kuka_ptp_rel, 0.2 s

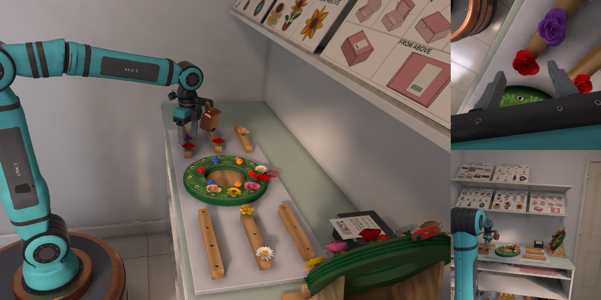R joints -27 -8 111 0 77 57, 518 229 931, 0 0 -100, 50 86 0, 66. Base. Camera 629 -953 1499, 2 89 -46, 100 0 4

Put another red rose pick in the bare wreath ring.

PTP_REL {A1 -0.06, A2 0.27, A3 1.30, A4 -0.02, A5 -1.53, A6 0.07}
GRIP(58.3)
